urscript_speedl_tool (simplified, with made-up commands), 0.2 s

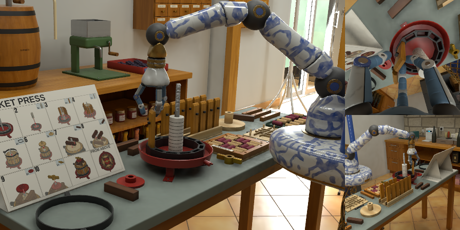R -46 386 1509, -2 100 1, 98 2 -18, 26, tips 0 -36 147, 12 7 147, -12 7 147. Base. Camera 572, 1 25 97, 100 -4 0

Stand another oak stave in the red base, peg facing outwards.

speedl(in_tool([0.010, 0.001, -0.103, 0.00, 0.00, 0.09]), a=5)
rq_move(209)
set_thumb([0.000, 0.000, 0.000])
set_index([0.000, 0.000, 0.000])
set_middle([0.000, 0.000, 0.000])
set_base([0.000, 0.000, 0.00])
